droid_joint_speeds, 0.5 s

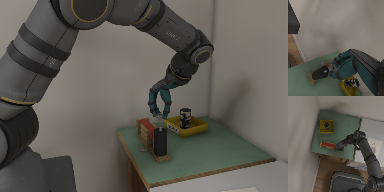R joints 26 30 47 96 17 67 -102, 423 176 133, 0 0 -100, -37 93 0, 18, tips 12 24 104, 20 55 105, 5 55 105. Torso joints 570. Base. Camera 166 -474 388, 30 91 -28, 95 -31 -2

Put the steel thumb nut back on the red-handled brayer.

[-0.02, 0.09, -0.04, 0.08, -0.04, -0.14, -0.06, 0.95, 0.000, 0.000, 0.000, 0.000, 0.000, 0.000, 0.002, 0.001, 0.000, 0.000, 0.000, 0.000, 0.000]
